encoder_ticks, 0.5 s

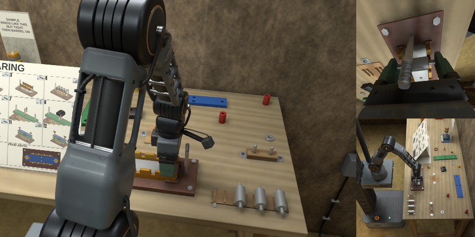R joints 10 23 124 0 33 -100, 424 -67 914, 0 0 -100, -100 1 0, 80. Torso joints 526. Base. Camera -189 -148 1522, 80 8 -60, 13 -99 3
2166,2312,3456,2046,2425,913,80,526,0,0,2048

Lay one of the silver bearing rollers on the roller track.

2165,2334,3456,2046,2403,913,70,527,0,0,2048
